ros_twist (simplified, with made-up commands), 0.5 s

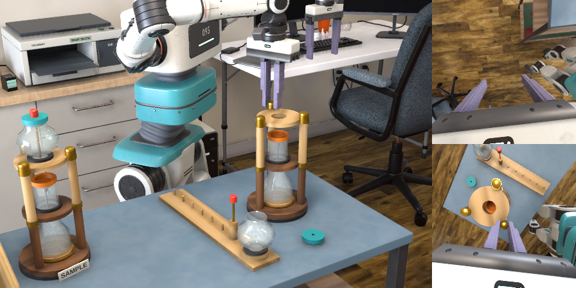R 438 -212 273, 0 0 -100, -98 21 0, 23. L 401 381 258, 0 1 -100, -54 -84 0, 100. Base. Camera 950 -1609 779, -40 83 -39, 90 43 -2

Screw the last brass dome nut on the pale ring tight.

right_twist: {linear: {x: 0.000, y: 0.000, z: 0.000}, angular: {x: 0.00, y: 0.00, z: 0.01}}
right_gripper: {position: 0.038}
left_twist: {linear: {x: 0.000, y: 0.000, z: 0.000}, angular: {x: 0.00, y: 0.00, z: 0.00}}
left_gripper: {position: 0.100}
cmd_vel: {linear: {x: 0.000, y: 0.000}, angular: {z: 0.000}}
